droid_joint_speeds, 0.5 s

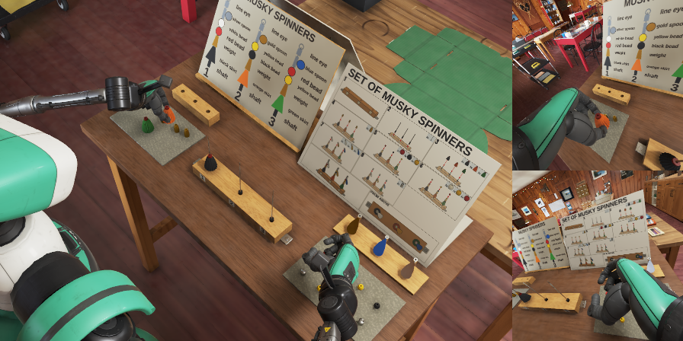R joints 61 88 -77 110 -44 17 -173, 490 -264 155, 12 81 -58, 99 -15 1, 11, tips 18 28 106, 18 65 107, 6 43 74, -10 40 66, -22 39 60. L joints 38 57 -38 122 27 -93 101, 504 261 140, 27 -22 -94, -62 -78 0, 12, tips 15 -28 124, 15 -65 125, 7 -45 63, -10 -42 56, -22 -42 51. Torso joints 311. Base. Camera -10 -590 1181, 42 43 -80, 72 -69 1

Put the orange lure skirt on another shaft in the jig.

[0.00, 0.00, 0.00, 0.00, 0.00, 0.00, 0.00, 0.89, 0.000, 0.000, 0.000, 0.000, 0.000, 0.000, 0.000, 0.000, 0.000, 0.000, 0.000, 0.000, 0.000, 0.000, 0.000, 0.33, -0.28, -0.11, -0.03, 0.24, 0.06, -0.50, 1.00, 0.000, 0.000, 0.000, 0.000, 0.000, 0.000, 0.000, 0.000, 0.000, 0.000, 0.000, 0.000, 0.000, 0.000, 0.000, 0.001, 0.000, 0.000, 0.000]
